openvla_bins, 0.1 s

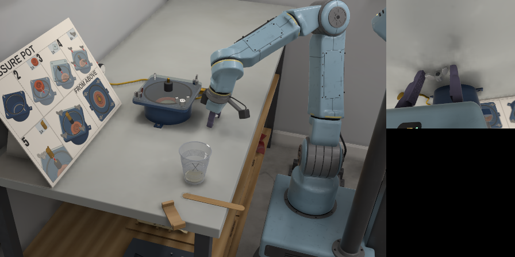R 52 -18 1341, -20 78 59, -40 49 -78, 51. Camera 732, 3 -84 -55

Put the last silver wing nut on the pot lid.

128 128 128 128 128 128 179
